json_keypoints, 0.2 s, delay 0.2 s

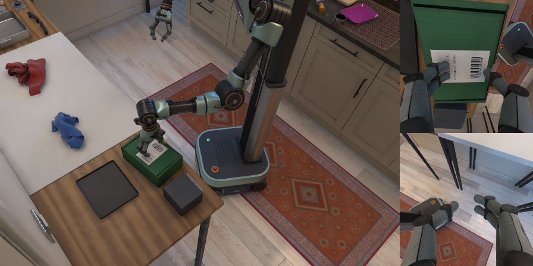R 439 -304 123, 33 58 -74, 87 -50 0, 28, tips 0 -23 145, 12 22 146, -12 22 146. L 532 390 110, -4 -3 -100, -78 -62 5, 63, tips 0 41 146, 12 -39 147, -12 -39 147. Base. Camera 542 1209 1281, -15 -59 -80, -98 17 5
{"right": {"points": [399.1, -373.9, 212.5, 417.8, -292.3, 123.2, 459.6, -316.2, 123.1], "thumb": [0.0, -23.1, 145.0], "index": [11.5, 21.7, 146.4], "middle": [-11.5, 22.4, 146.4]}, "left": {"points": [536.7, 394.2, 230.2, 499.7, 364.3, 112.5, 564.2, 416.0, 108.3], "thumb": [0.0, 40.6, 145.6], "index": [11.5, -39.3, 146.8], "middle": [-11.5, -39.4, 147.0]}, "base": [0.0, 0.0, 0.000]}

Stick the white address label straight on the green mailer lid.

{"right": {"points": [398.8, -373.9, 212.6, 417.4, -292.3, 123.3, 459.6, -316.4, 123.2], "thumb": [0.0, -23.2, 145.0], "index": [11.5, 21.8, 146.4], "middle": [-11.5, 22.7, 146.2]}, "left": {"points": [541.8, 398.3, 215.7, 510.1, 373.1, 95.3, 575.3, 425.2, 96.1], "index": [11.5, -39.6, 146.9], "middle": [-11.5, -39.6, 146.9]}, "base": [0.1, 0.0, 0.000]}
